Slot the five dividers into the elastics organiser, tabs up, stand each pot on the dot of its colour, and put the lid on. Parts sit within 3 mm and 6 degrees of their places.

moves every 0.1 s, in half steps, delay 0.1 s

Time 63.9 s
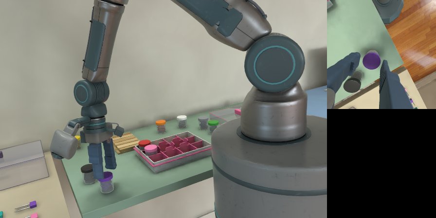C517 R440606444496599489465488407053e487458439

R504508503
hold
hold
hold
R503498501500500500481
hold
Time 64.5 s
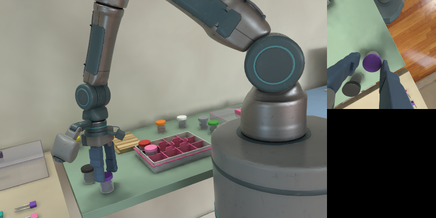C517 R440608444495599489464488407053e486460440

hold
hold
R502494499
R502482499
R502464499
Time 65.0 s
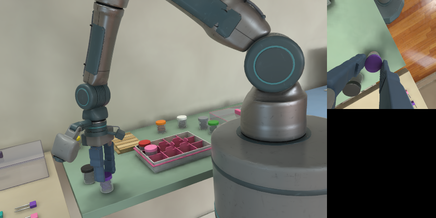C517 R440608444496599488464488407040e486460440

R502442499
R505428502500500500494
R516432514
R532444529
R554462554
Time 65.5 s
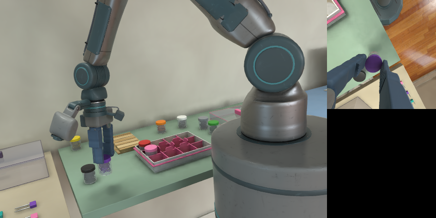C517 R442592447495599489465488407039e495450439

R573476575
R582488584500498500500
R582494584
R582498584501498497500
R582498584503498496500
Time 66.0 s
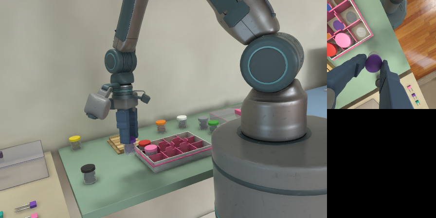C517 R461588468495599488466486407039e508444448

R582498584504498498500
R582500582502498499500
R577510578
R568518569502498499500
R548516547
